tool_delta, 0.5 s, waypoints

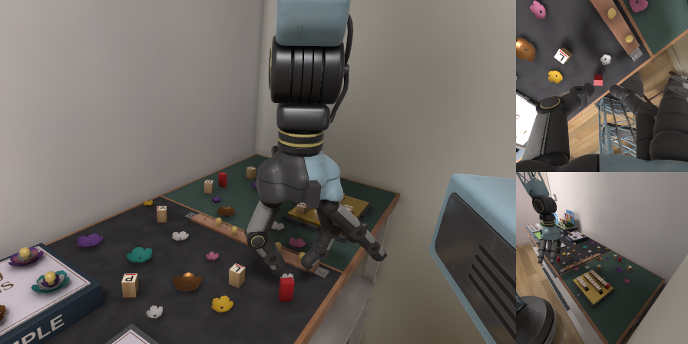R 74 312 434, 5 100 2, 98 -6 21, 26, tips 0 -25 176, 30 116 164, 0 24 178, -30 124 157. Base. Camera 394, 2 37 93, 100 -6 0

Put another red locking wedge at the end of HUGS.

R501500504501499500499t500500500i500505495m500500500r500499500 B500500500
